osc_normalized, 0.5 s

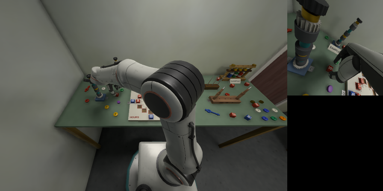R 543 382 840, 0 0 -100, 99 -13 0, 24, tips 21 35 177, 21 99 178, 9 62 105, -14 57 94, -30 55 85. Base. Head 0 50. Camera 18 157 1410, 64 0 -77, 0 -100 0

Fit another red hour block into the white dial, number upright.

[0.002, 0.002, -0.160, 0.000, 0.000, 0.000, 0.93, 0.005, 0.080, -0.021, 0.011, -0.075, -0.021, 0.000, -0.002, -0.039, 0.000, -0.001, -0.033, 0.002, 0.012, -0.030, 0.000, 0.000, 0.000, 0.000, 0.000]
